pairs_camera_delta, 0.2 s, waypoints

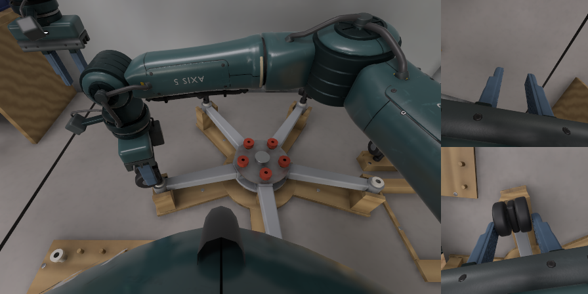R -151 45 440, -1 66 75, -31 -72 62, 49. L -329 -158 474, 0 65 76, -99 11 -10, 33. Base. Head 0 49. Camera 528, 0 -66 -76

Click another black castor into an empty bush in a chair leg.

R: position x=+0 y=+0 z=+0 rotation rx=+0.0 ry=+0.1 rz=-0.1 grip=+11 | L: position x=+0 y=+1 z=+0 | base forward=+0 left=+0 turn_left=+0.0
